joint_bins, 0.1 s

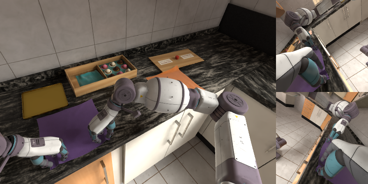R joints 117 53 -77 119 -71 66 148, 594 -79 21, -1 1 -100, -7 100 1, 11, tips 21 35 153, 23 80 155, 8 54 93. L joints 117 60 -76 124 105 -64 -26, 579 120 21, 1 0 -100, -7 100 0, 13, tips 21 -35 153, 23 -83 155, 9 -54 93. Torso joints 303. Base. Camera 226 -8 662, 61 -38 -70, -47 -88 7

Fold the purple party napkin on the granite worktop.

128 127 128 128 128 128 128 13 128 129 128 128 127 128 128 128 128 128 127 128 128 128 128 129 16 128 126 128 128 129 128 128 128 128 128 128 128 128
